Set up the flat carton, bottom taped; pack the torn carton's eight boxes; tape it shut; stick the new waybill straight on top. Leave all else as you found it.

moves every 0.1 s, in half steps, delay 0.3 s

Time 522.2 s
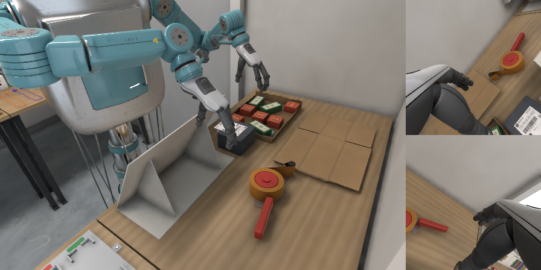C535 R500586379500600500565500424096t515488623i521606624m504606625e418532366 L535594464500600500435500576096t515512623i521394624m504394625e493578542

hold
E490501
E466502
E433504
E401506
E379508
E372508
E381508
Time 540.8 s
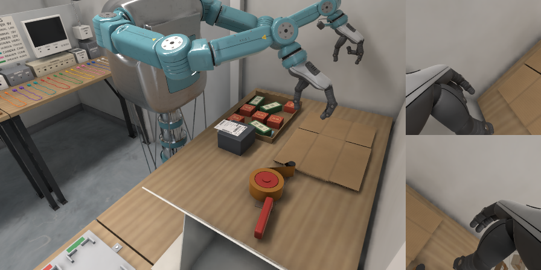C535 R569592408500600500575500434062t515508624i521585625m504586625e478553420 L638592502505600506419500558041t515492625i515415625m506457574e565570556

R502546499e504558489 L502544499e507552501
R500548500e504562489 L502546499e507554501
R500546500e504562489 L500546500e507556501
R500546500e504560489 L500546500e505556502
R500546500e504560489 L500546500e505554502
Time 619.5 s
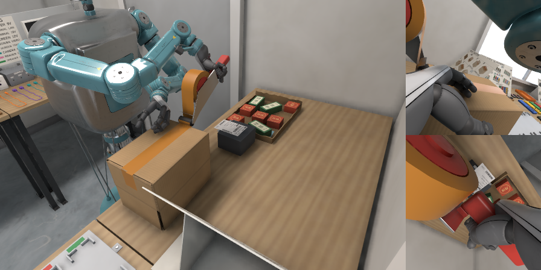C535 R519583464586510450506596528000t537574592i519531600m505532570e437570430 L446609426451535420419515556062t515492625i521415625m504415625e464618547

R488516483495500506500
R487502483490500509500
R489496485487500512500
L502506501
Rt496511487
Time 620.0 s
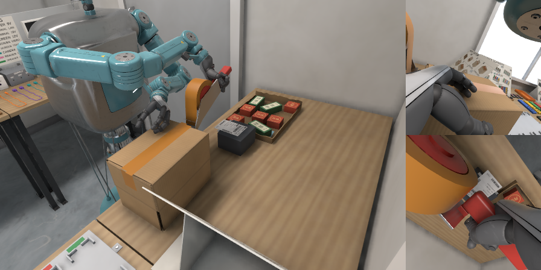C535 R519593465584509447501598519000t537575592i519531600m505531570e438564433 L446609426451535420419515556062t515492625i521415625m504414625e464617547

hold
Rt495511487 Lm498502500
R501496496
R505494496
R508494498
R504502499
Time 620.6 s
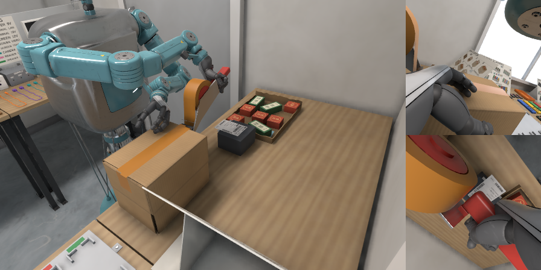C535 R518593464584510446498599515000t536575592i520531600m506531569e438564433 L446609426451535420419515557063t515492625i521415625m504413626e464617547

R499510498 Lm497503500
R499520498 Lm497503499
R499524498
R499528498 Lm498503499
R498528499
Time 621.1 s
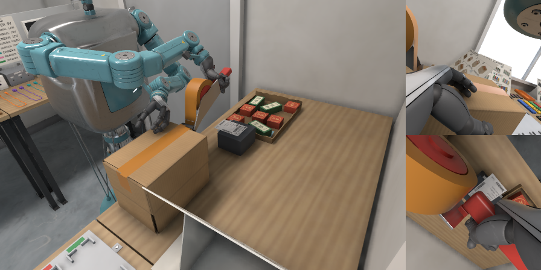C535 R520594464584510446497599514000t536575592i520531600m505531570e439564434 L446609426451535420419515557063t515492625i521415625m504414626e464617547

R498526499
R493504492506498498500
R485464477523498487500
R480436468537498476500
R481438472538498474500
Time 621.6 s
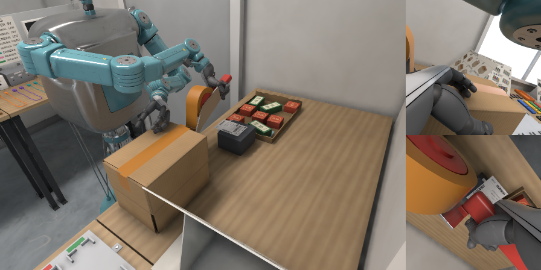C535 R520601464584510446497599514000t536575592i520531600m505531570e438568434 L446609426451535420419515557062t515492625i521415625m504414625e464617547

R493450490533498479500
R508456512523500487500
R518444526519500488500
R522416531523500485500 Lm499502501
R518416524523500485500
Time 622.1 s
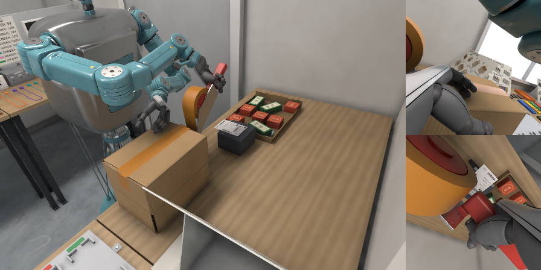C535 R516589458586508450516590542000t536575592i520531600m505531570e432569418 L446609426451535420419515556062t515492625i521415625m504415625e464617547

R508452512
R501486504
hold
hold
R500512500492500509500
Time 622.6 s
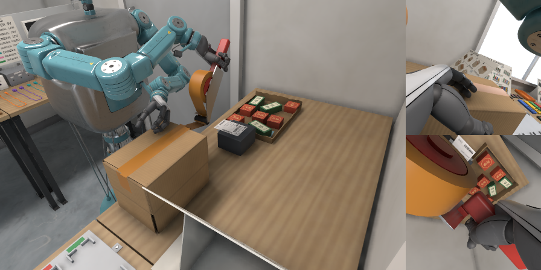C535 R520573465587506451527578557000t536575592i520531600m505531570e434565421 L446609426451535420419515556062t515492625i521415625m504415626e464617547

R502524499486500515500
R504538501477500520500
R506546500472500525500e512482526 Lm498502499
R506552500471500528500e517476535
R506552498471502528500
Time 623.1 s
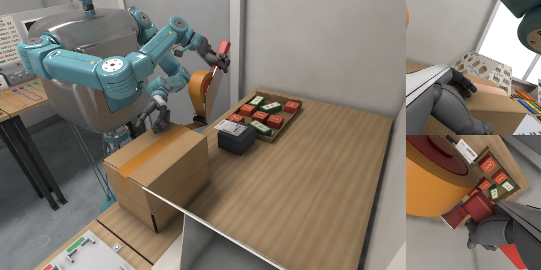C535 R520575465587507451523581553000t536575592i520531600m505531570e434565422 L446609426451535420419515556062t515492625i521415625m504415626e464617547

R504544501476500524500 Lm498502500
R500532500481500520500
R493522490486500515500
R487516483489500512500
R486510481487502512500 Lm498502500
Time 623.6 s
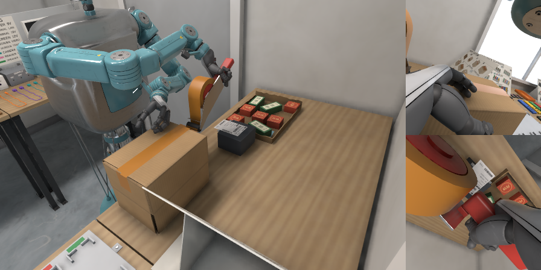C535 R522588465585512448506595532000t536575592i520531600m505531570e438562430 L446609426451535420419515556062t515492625i521415625m504415625e464618547

R489504485485502513500
R495502491
R496508495
R498516494
R499524496
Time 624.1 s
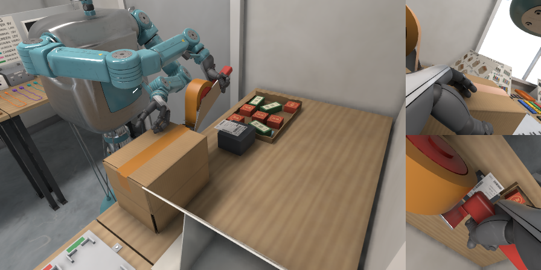C535 R520592461583514446497598521000t536575592i520531600m505531570e438562431 L446609426451535420419515556062t515492625i521415625m504414625e464618547

R499528496
R498528499
R497516497 Lm498501500
hold
hold
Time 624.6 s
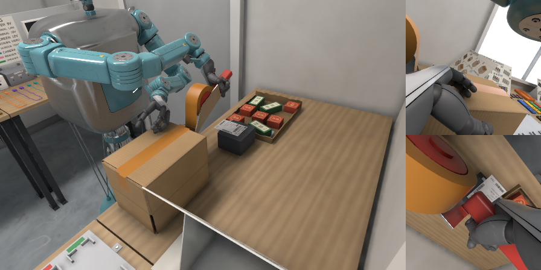C535 R520597461583514445497598520000t536575592i520531600m505531570e438564431 L446609426451535420419515557062t515492625i521415625m504415625e464618547

R492480486508498498500
R482458476517498488500
R478446467523500485500
R475448466523500485500
R474450464523500485500
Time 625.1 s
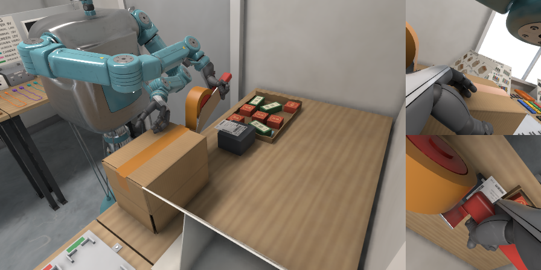C535 R519598460583514446498597523000t536575592i520531600m505531570e437565429 L446609426451535420419515557062t515492625i521415625m504415625e464618547

R473454460523498485500
R471456459523498485500
R470458457524500482500
R471462459523500485500 Lm498501499
R471468461521498485500
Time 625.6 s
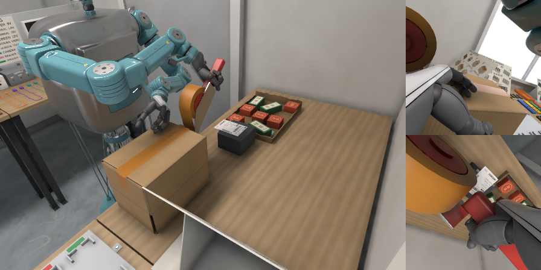C535 R513585452585512449515588545000t536575592i520531600m505531569e429565412 L446609426451535420419515557062t515492625i521415625m504415625e464618547

R478476469517498488500
R485484479514498490500 Lm498501500
R496488495510498493500
R508490512508498493500
R529488541500498500500
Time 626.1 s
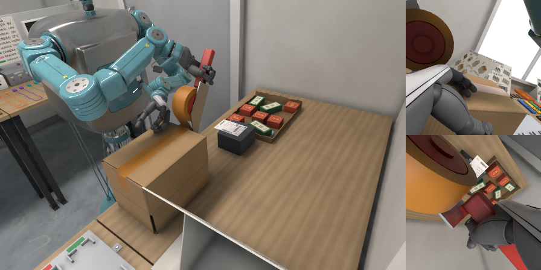C535 R506576443587509451528572563000t536575592i520531600m505531569e418569398 L446609426451535420419515557062t515492625i521415625m504414625e464618547

R546490563492498507500
R557482577487500512500
R554478576485500513500 Lm498501501
R534484550
R512494519
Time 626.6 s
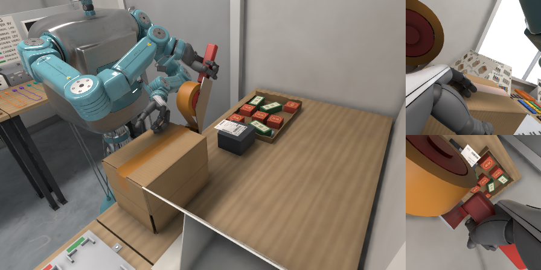C535 R511573449588507453530568566000t536575592i520531600m505531570e422569403 L446609426451535420419515556062t515492625i521415625m504415625e464618547

hold
hold
Lm498500500
hold
hold
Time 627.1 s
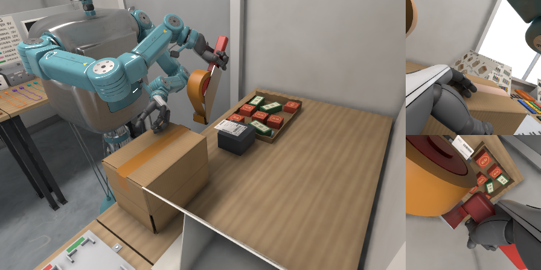C535 R518570460587508452527574562000t536575592i520531600m505531570e431564415 L446609426451535420419515556062t515492625i521415625m504415626e464618547

R501500498
hold
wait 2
R505502494496492495500 L502490499t500496500i500505500m500505500
R512506490494486487500 L502474499
R519510488492480480500 L499460498t500496500i500505500m501505500
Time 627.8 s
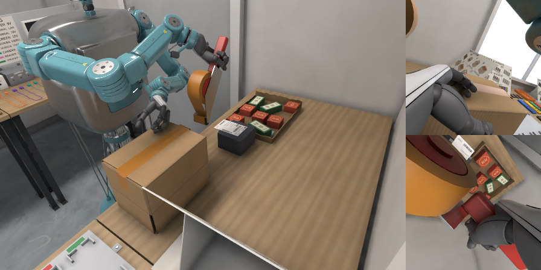C535 R519571460587508452527574562000t536575592i520531600m505531570e431564414 L446609426451535420419515556062t515492625i521415625m504415625e464618547

R521510487491476476500 L498460499t500496500i500505500m500505500
R519510488491476476500e472524469 L498474501t500496500i500505500
R515508489492480481500e478518475 L500490500t500496500m500503500
R509504495495488491500e488508487 Lt500499500i500501500m500501500
Re496500495 Lt500493499i500505499m500503499
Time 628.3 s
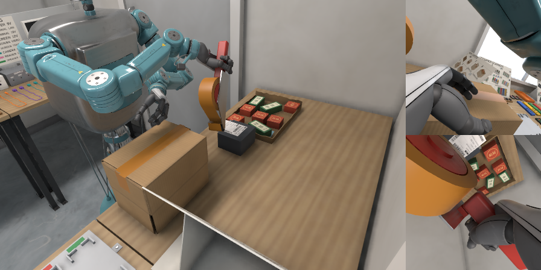C535 R523572457594490466530572562000t536575592i520531600m505531570e427569409 L446602426451535420419514556050t515487625i521421625m504422625e466616544

R501496502498500501500 Lt500499500i500501500m500501500
Lt500499500i500499500
R500498500498500501500 Lm500499500
hold
hold
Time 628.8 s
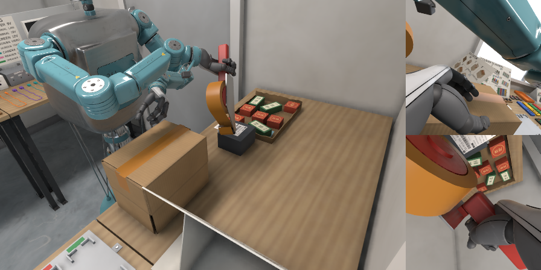C535 R525573457595483473531571563000t536575592i520531600m505531570e424572406 L446601426451535420419513556041t515482624i521426625m504425625e467615544

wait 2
B503498498
B511492493
B521484486
B532477478
B541471473
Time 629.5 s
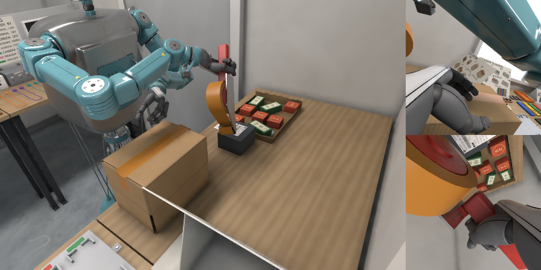C535 R525573456595482473532571563000t536575592i520531600m505531570e424572405 L446601426451535421419514557043t515482624i521424625m504424625e467615543

B546466469
B548464467
B548464467
B545466469
B539471473
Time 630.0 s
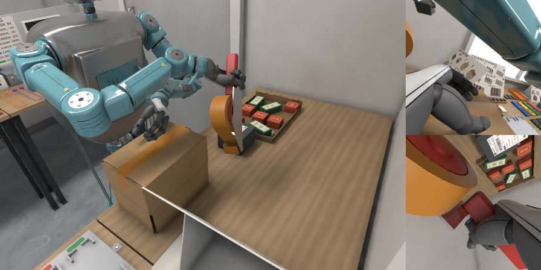C535 R529573424592482465537571560000t536575592i520531600m505531570e424572382 L448601400444535425424513563043t515482624i521424625m504424625e479615516

B531477479
B521485485
B510493493
hold
hold
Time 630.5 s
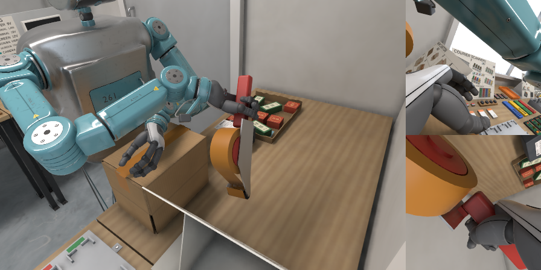C535 R530573381588482455543571556000t536575592i520531600m505531570e421572352 L447602367436535432431513571043t515482624i521424625m504424625e490615479

hold
hold
hold
hold
R510496481506502499500 L521492509496494502500
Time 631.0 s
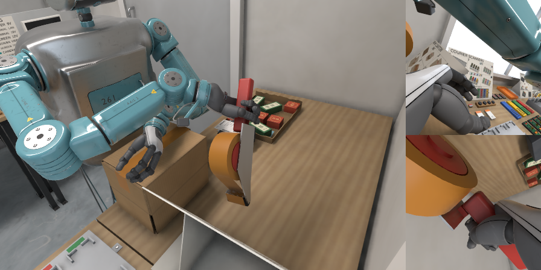C535 R530573378587482454544571555000t536575592i520531600m505531570e420572349 L446601364435535432432514572043t515482624i521424625m504424625e491615475

R523492458518506495500 L546484518491486505500
R534490438529510491500 L573478529488478507500
R542488427538512486500 L590472535484472509500
R550486413548514483500 L606466540483468511500e493516558
R553484405551516481500 L617462543482466512500e494512556
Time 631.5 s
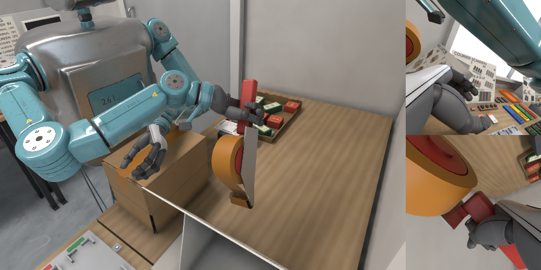C535 R532572373586483451547566559000t536575592i519531600m505532570e420573349 L451600365438532428428514568043t515482624i521424625m504424625e491616478

R550486411547516481500 L622456540479464512500e487512546
R541486425538512486500 L620452537479462512500e481514528
R531488444528508489500 L619448530484460516500
R521490459519506494500 L619444526489458517500
R512494480 L617436518492460518500
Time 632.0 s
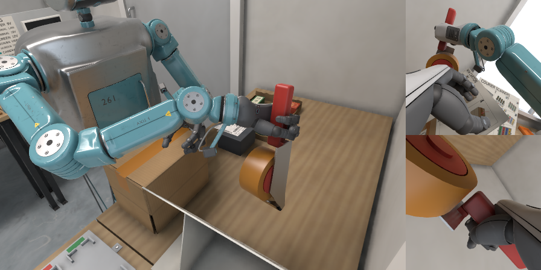C535 R545569350576493436563530572000t536575592i519531600m505532570e424576353 L480590375459515410411515543043t515482624i521424625m504424625e489620492

L615428510493460520500e516482441
L609422500498458522500e526468418
L600416491505454522500e549442402
R497498499503500501500 L584408479515448524500e574398384
L563402465525442525500e580352372
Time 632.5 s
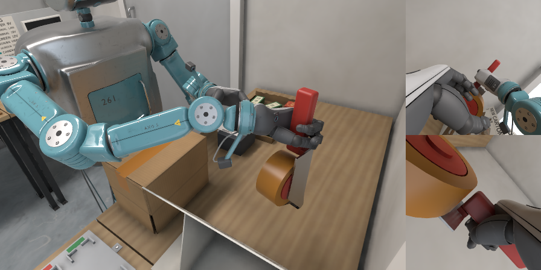C535 R549568341573499432568515572000t536575592i519531600m505532570e428573356 L509575381489502401401505511043t515482624i521424625m504424625e489620487

R500498500 L523408458537444518500e549334364
L486424453549450510500e502340367
L469448448549460505500e476358390
L473470446540468503500e470376421
L493494454524480503500e479416457
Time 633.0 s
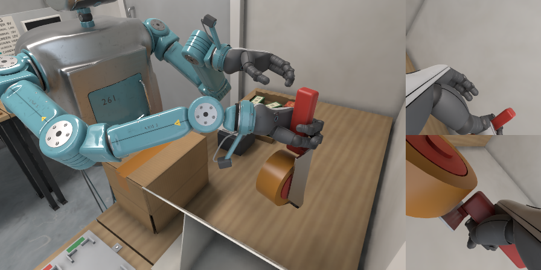C535 R549568340573499432568515572000t536575592i519531600m505532570e428573356 L534551375536520409409488461043t515482624i521424625m504424625e504591457

L512510464e490456482
L514512479e499486498
L505504493500502500500
hold
R498498501
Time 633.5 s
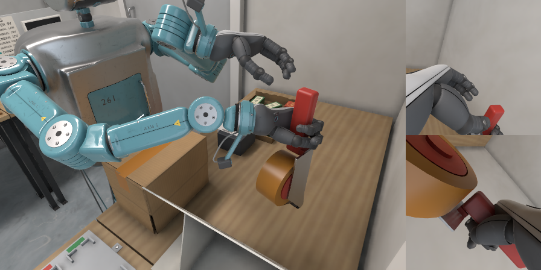C535 R549568340573499432568515572000t536575592i519531600m505532570e428573356 L531546363555545430422500438043t515482624i521424625m504424625e498564439

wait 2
R499498503
hold
R499498503 L499500503
R499498503
hold
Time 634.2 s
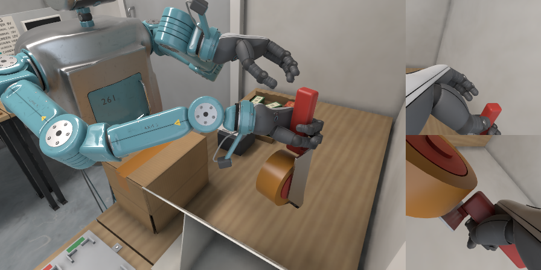C535 R549568341573499432568515572000t536575592i519531600m505532570e428573356 L532546362555545430421500439043t515482624i521424625m504424625e499564439

hold
L511506487499500503500t500495500i500505500m500504500e502490499
L523514476498500505500e501482497
L530520468t500495500i500505500m500504500e498478496
L529522466499500503500t500496499m500501500e494478494
R498498501 L525520470498500501500t501488497i500508498m500504499e493482492
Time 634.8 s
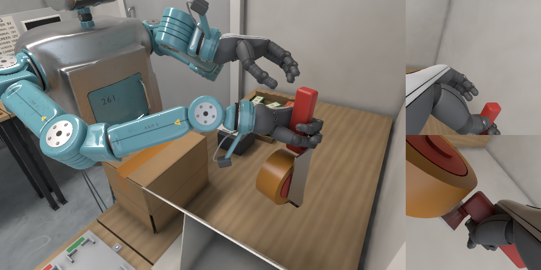C535 R549568341573499432568515572000t536575592i519531600m505532570e428573356 L532547361555545429421499439042t515482624i521425625m504425625e499563439

L518514479t500498500i500502500m500501500e494486494
L509508491t500493499i500505499m500503500
Lt499506502i500496501m500500501
L500500500
hold
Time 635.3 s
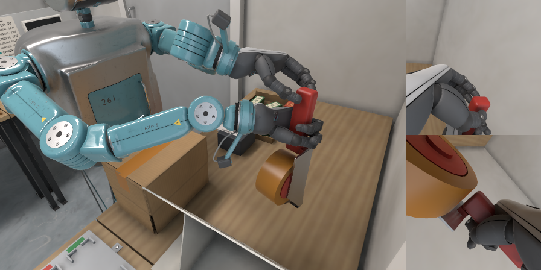C535 R549568341573499432568515572000t536575592i519531600m505532570e428573356 L540552353554546429421497438024t516471623i521433624m504430624e497558438

hold
Lt500501500
hold
Lt500493500i500505500m500505500
hold
Li500505500m500505500
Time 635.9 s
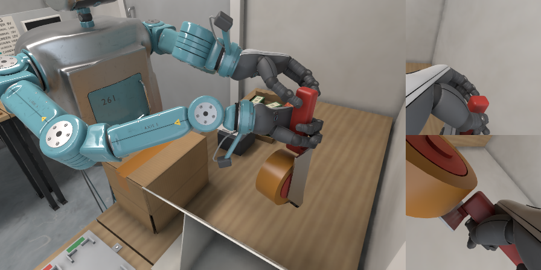C535 R549568341573499432568515572000t536575592i519531600m505532570e428573356 L540552353554546429421497438032t515476625i521430625m504430625e497558438

Lt500494500i500505500m500506500
Lt500495500i500505500m500501500
Lt501494498i500503499m500502499
Lt502481493i499511496m500506497
Lt503471487i499518493m501511495
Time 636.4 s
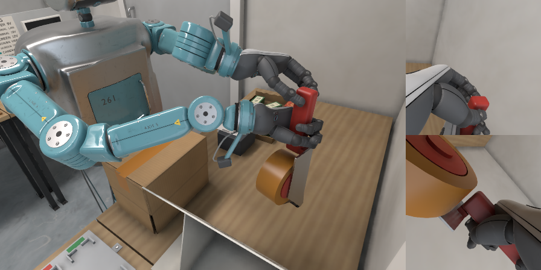C535 R549568341573499432568515572000t536575592i519531600m505532570e428573356 L540552353554546429421497438019t515470625i521435626m504436626e497558438

Lt504468486i499521492m501512495
Li499522492m501513495
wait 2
Lt504468485m500512495
R500500500500500500500t498506494i500497498m500501500
Rt500501500i500499500m500500499
Rt500499500i500501500m500501500
Rt500499500i500502500m500502501
R498498501i500502501
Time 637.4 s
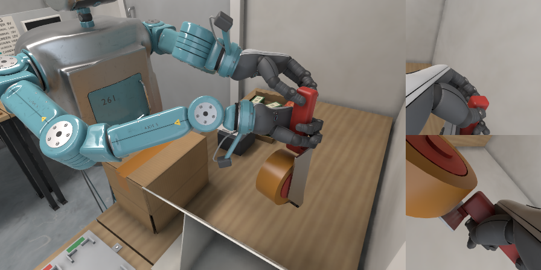C535 R549568341573499432568514572000t536574593i520531600m505532570e428573356 L540553353554546429421497438016t515467624i521436625m504436625e497558438

Rt499497503i500505504m500503506
Rt493469523i501527519m500520537
Rt486444529i502544522m500546550
Rt481439524i501551517m499562543
Rt488464509i499548503m499536518
